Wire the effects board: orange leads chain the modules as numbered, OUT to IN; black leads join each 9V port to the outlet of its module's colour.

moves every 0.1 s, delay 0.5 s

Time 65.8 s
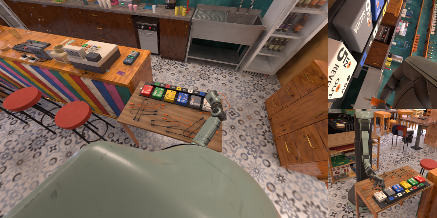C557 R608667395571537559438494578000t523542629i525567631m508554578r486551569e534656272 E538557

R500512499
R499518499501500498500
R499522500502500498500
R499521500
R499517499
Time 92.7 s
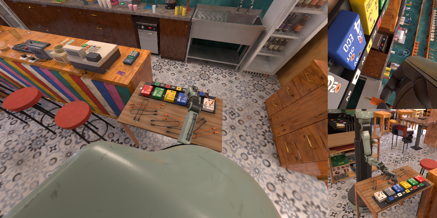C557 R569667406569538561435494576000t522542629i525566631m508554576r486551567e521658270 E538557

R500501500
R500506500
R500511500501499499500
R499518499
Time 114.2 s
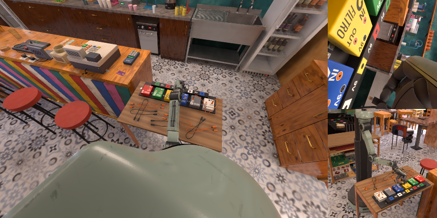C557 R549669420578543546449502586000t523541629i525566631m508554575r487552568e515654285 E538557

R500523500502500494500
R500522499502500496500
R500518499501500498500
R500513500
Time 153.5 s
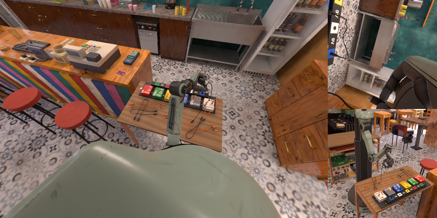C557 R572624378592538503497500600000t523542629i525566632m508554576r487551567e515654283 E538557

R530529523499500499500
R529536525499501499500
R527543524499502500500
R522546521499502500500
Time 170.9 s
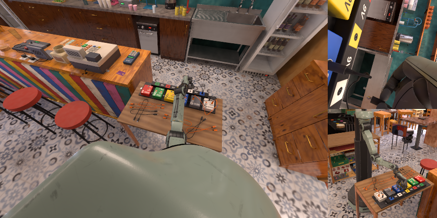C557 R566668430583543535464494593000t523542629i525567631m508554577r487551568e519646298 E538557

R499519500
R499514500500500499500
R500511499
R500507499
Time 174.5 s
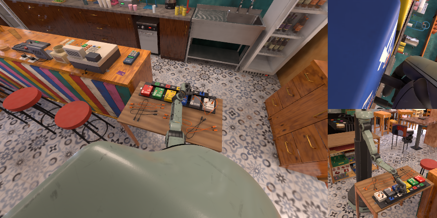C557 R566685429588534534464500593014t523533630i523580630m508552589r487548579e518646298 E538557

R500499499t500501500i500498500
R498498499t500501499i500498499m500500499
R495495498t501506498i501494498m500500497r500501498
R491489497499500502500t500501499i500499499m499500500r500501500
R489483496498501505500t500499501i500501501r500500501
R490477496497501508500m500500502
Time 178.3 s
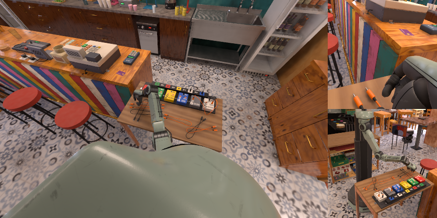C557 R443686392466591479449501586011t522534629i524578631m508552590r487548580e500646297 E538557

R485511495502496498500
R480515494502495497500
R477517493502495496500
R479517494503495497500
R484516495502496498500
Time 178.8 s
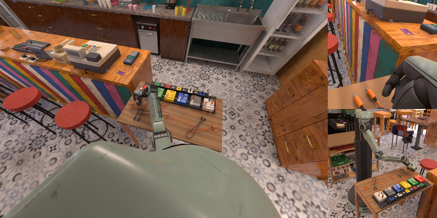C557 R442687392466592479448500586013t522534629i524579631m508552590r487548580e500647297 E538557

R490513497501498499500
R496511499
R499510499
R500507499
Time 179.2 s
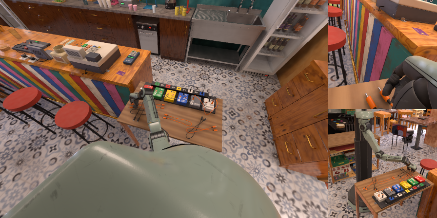C557 R434694389472594479442501581014t522533629i524580631m508552590r487548580e496646296 E538557

R500504500
hold
R500502500
Rt500501500
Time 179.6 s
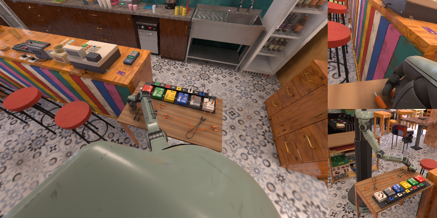C557 R430700388474594480440500580014t522533629i524580631m508552590r487548580e494646296 E538557

hold
Rt500502500i500498500
Rt499505500i500495500
Ri500495500
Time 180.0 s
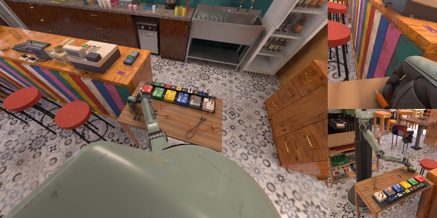C556 R430701388474594480440500580014t523533629i524580631m508552590r487548580e494646297 E538557

Ri500495500
Rt500498500i501495500
Ri501495500
Ri501495500
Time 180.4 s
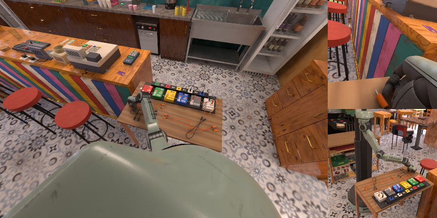C556 R430701388474594480440500580014t523533629i524579631m508552590r487548580e494646297 E538557

Ri500495500
Ri500495500
Ri500494500
Ri501494499
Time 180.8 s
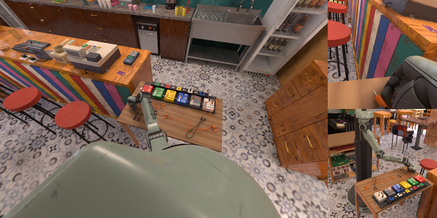C556 R430701388474594480440500580008t523535628i524572631m508552590r487548580e494646296 E538557

Rt499500500i500499499
Rt500503500i501497498m500500499r500500499
Rt500506499i501495497m500499496r500500496
Rt500508498i501493496
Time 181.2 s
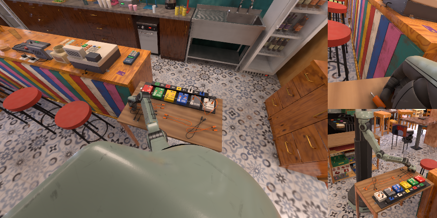C556 R430701388474594480440500580006t523534628i525567631m508552590r487548580e494646296 E538557

Rt500507498i501493497m500500496r500500496
Rt500507497m500500496r500500497
Rt500508497i502492496m500500496r500500497
Ri502491495m500500496r500500497
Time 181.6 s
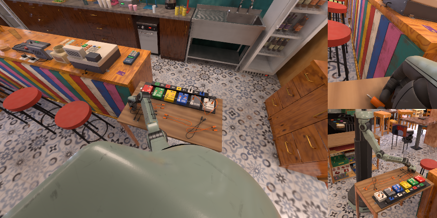C556 R430702388474594480440500580003t523535628i525563630m508552589r487548579e494646296 E538557

Rm500500496r500501497
hold
R500501500t500508497m500500497r500501497
R500498500
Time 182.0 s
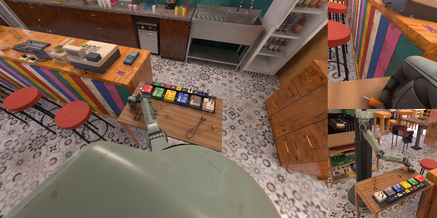C556 R430701388474594480440500580000t523538629i525563631m508552584r487548574e494646296 E538557

R501494500i501491495m500501498r500501497
R503487500501500498500
R507481498503501496500
R513476496505503493500t501509496i500491494m500501499r500502499
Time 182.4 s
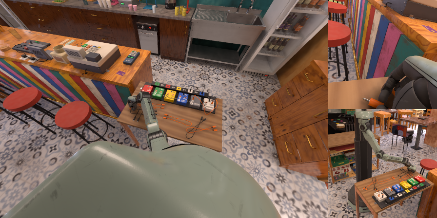C556 R430701388474594480440500580000t523538629i526562631m508552579r487549571e494646296 E538557

R520474495507505490500
R526474494510506485500
R531475493511507481500
R533475494512507478500
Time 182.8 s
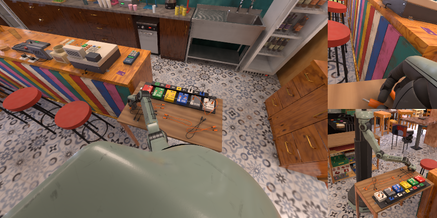C557 R431697388476595481440500580000t522538629i527562632m508553577r487550568e494646296 E538557

R533475494512507477500
R532476495511506476500
R532476495511506475500
R529473497510507476500
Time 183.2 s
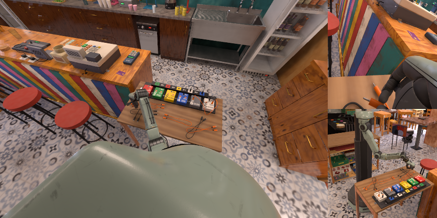C557 R441687386492600496447499585001t522538629i525562632m508554576r487552567e495650288 E538557

R526470498509507477500
R523467499508507479500
R521465500506507480500
R517463501505507482500
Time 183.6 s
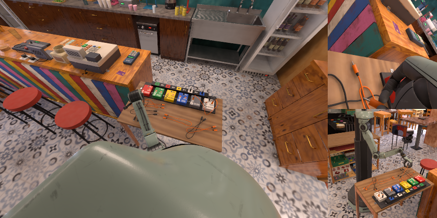C557 R457675385526596513456500590001t522538629i525562632m508554576r487552567e494654281 E538557

R513461502505507484500
R507459503503507487500
R501458504502507489500t500509497
R496458505501507492500
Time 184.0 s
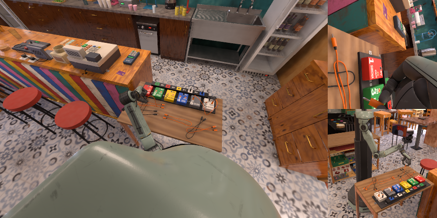C557 R470661384556580521465499594001t522538629i525562632m508554576r487552567e491654279 E538557

R492458505501507494500
R491456505501506496500
R490456504500505497500
R491457504500504498500
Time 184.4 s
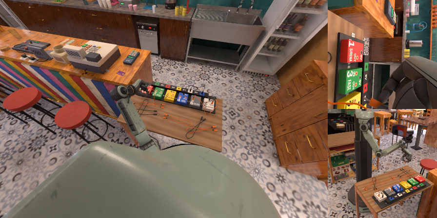C557 R475643385573565519475500597001t522538629i525562632m508554576r487552567e485650284 E538557

R490457504500502498500
R489457504
R490457503
R491461503
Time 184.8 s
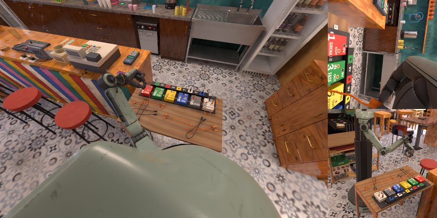C557 R473624387580559512485500599001t522538629i525562632m508554576r487552567e475641294 E538557

R492468502
R495477502t499508496
R497485501
R499493500
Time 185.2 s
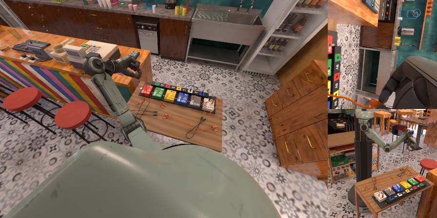C557 R468605388581557510487500599001t522538629i525562632m508554576r487552567e466629303 E538557

hold
R500500500
hold
hold
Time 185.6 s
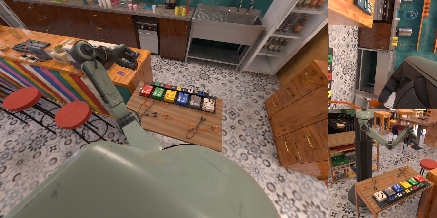C557 R465592389581557510487500599001t522538629i525562632m508554576r487552567e460620309 E538557

hold
hold
hold
hold
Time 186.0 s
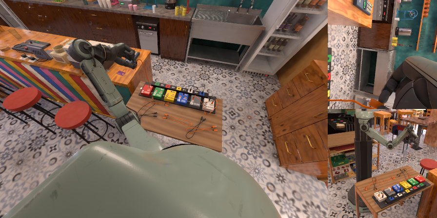C557 R465591389581557510487500599001t521538629i525562632m508554576r487552567e459619309 E538557

hold
hold
hold
hold
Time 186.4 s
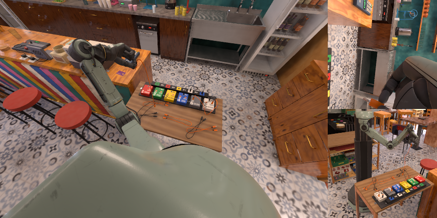C557 R465591389581557510487500599001t521538629i525562632m508554576r487552567e459619309 E538557

hold
hold
hold
hold
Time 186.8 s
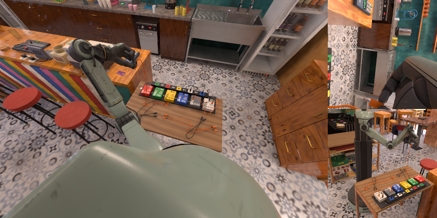C557 R465591389581557510487500599001t521538629i525562632m508554576r487552567e459619309 E538557

hold
hold
hold
hold
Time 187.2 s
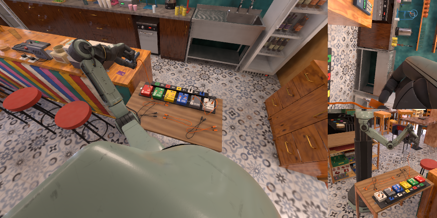C557 R465591389581557510487500599001t521538629i525562632m508554576r487552567e459619309 E538557

hold
R506499498500499500500
R513498496500497500500
R524497492500495500500
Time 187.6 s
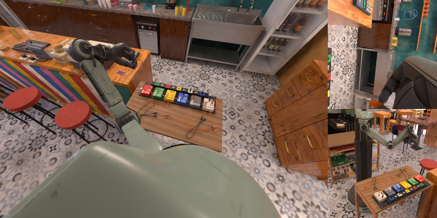C557 R465591389581557510487500599001t521538629i525562632m508554576r487552567e459619309 E538557

R533496489500494500500
R538496488500493500500t499508497i502490493
R539496488500493499500
R540498489500493498500
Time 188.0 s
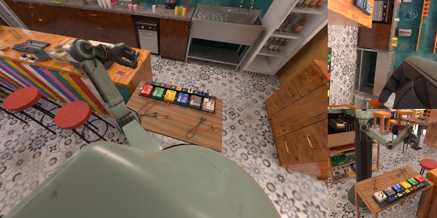C557 R466591389581557511486500599001t521538629i525562632m508554576r487552567e460619309 E538557

R540500490501493497500
R539502490501493497500
R539504490501494497500
R538508492501495497500
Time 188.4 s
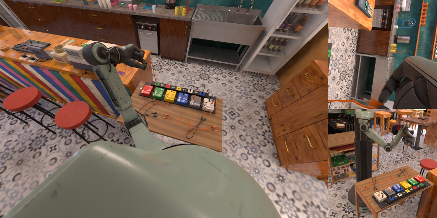C557 R481589385579557520476500597001t521538629i526562632m508554576r487552567e467626308 E538557

R537513494500497497500
R535518497
R533522500500499499500
R530525504501498499500
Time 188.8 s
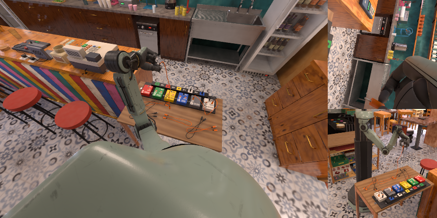C557 R498589381579554530464500593001t519538629i526562632m508554576r487552567e479633307 E538557

R528526508501497499500
R526527513501495498500
R524528516502493497500
R523530517502493496500
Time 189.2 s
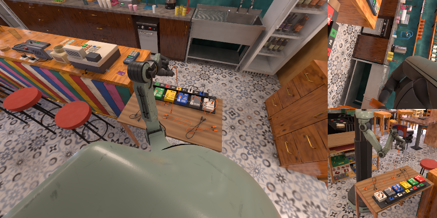C557 R514596379579551534460500592001t519538629i526562632m508554576r487552567e491641303 E538557

R522530517502493496500
R520530517502493497500t502508496
R518531517502494498500
R518533518502494497500
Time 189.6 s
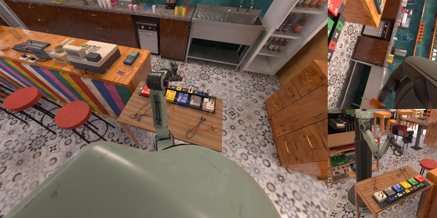C557 R526607384578548539455500589001t519538629i526562632m508554576r487552567e503648294 E538557

R518533517502494497500
R516533514502494498500
R514533510502494498500
R509537500502494498500
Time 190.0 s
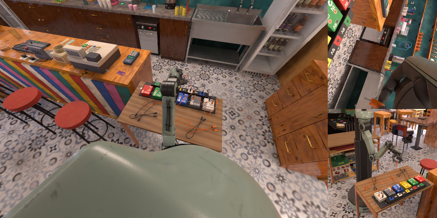C557 R536621392576544548446500584001t519538629i526562632m508554576r487552567e510654284 E538557

R505541492503494498500
R505544495503494498500
R508545506502494499500
R512540521502495499500
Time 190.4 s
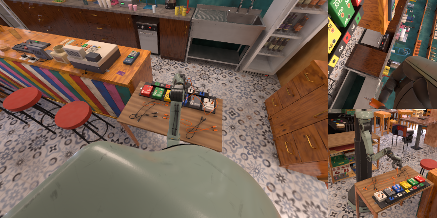C557 R543635399573540555440500580001t520538629i526562632m508554576r487552567e514657276 E538557

R514533531501496499500
R511522529501497500500
R507512520501497500500
R503504509
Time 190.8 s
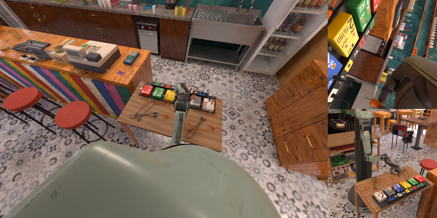C556 R546653399569536563433499574001t520538629i526562632m508554576r487552567e515660264 E538557

hold
hold
hold
hold
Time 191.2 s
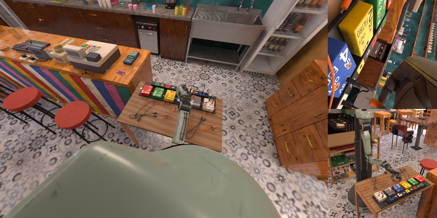C557 R551666410566534567429498571001t520538629i526562632m508554576r487552567e517659268 E538557

R500500500
R500503500
R500508500
R500515501499500500500
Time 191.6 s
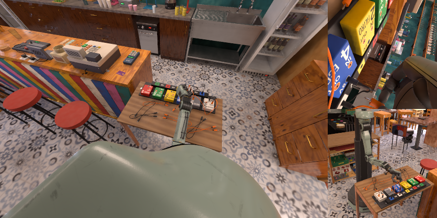C557 R552667411565534568428498570001t520538629i526562632m508554576r487552567e518659270 E538557

R500521501t502508496
R500522501
R500520500
R500515499500500499500
